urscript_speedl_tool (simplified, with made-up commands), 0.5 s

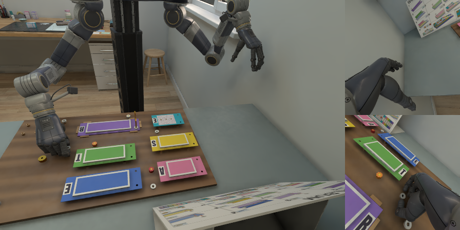R -322 504 409, 12 99 6, 46 0 -89, 13, tips 17 27 106, 17 67 107, 6 44 74, -10 41 66, -21 39 60. L 332 278 746, 3 100 -3, -56 4 83, 96, tips 15 12 123, 21 -106 124, 4 -106 125, -13 -107 122, -28 -104 102. Base. Camera 1311, 5 62 79, 100 -8 0

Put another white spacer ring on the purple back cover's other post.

right: speedl(in_tool([-0.001, 0.000, 0.000, 0.00, 0.00, 0.00]), a=5)
right: rq_move(243)
right: set_thumb([0.000, 0.005, 0.000])
right: set_index([0.001, -0.014, 0.001])
right: set_middle([0.000, 0.000, 0.000])
right: set_ring([0.000, 0.000, 0.000])
right: set_little([0.000, 0.000, 0.000])
left: speedl(in_tool([0.000, 0.000, 0.000, 0.00, 0.00, 0.00]), a=5)
left: rq_move(0)
left: set_thumb([0.000, 0.000, 0.000])
left: set_index([0.000, 0.000, 0.000])
left: set_middle([0.000, 0.000, 0.000])
left: set_ring([0.000, 0.000, 0.000])
left: set_little([0.000, 0.000, 0.000])
set_base([0.000, 0.000, 0.000])
